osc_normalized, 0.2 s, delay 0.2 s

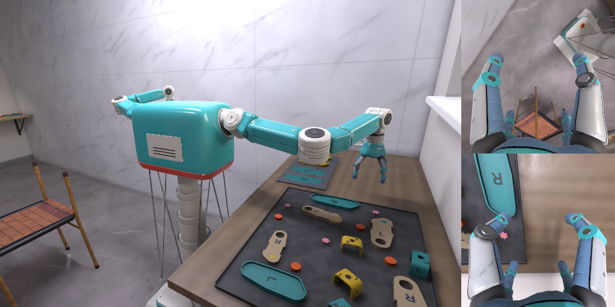R 171 -748 114, 0 -1 -100, 69 -73 0, 109, tips 0 -61 123, 61 0 123, 0 61 123, -61 0 123. L 340 377 187, 0 0 -100, 0 -100 0, 126, tips 0 73 123, 73 0 123, 0 -73 123, -73 0 123. Base. Camera -805 -718 509, 81 48 -33, 49 -87 -5

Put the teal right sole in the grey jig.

[-0.172, 0.187, -0.098, 0.000, 0.000, 0.000, -0.74, 0.000, 0.000, 0.000, 0.000, 0.000, 0.000, 0.000, 0.000, 0.000, 0.000, 0.000, 0.000, 0.000, 0.000, 0.000, 0.000, 0.000, 0.000, -1.00, 0.000, 0.000, 0.000, 0.000, 0.000, 0.000, 0.000, 0.000, 0.000, 0.000, 0.000, 0.000, 0.000, 0.000, 0.000]
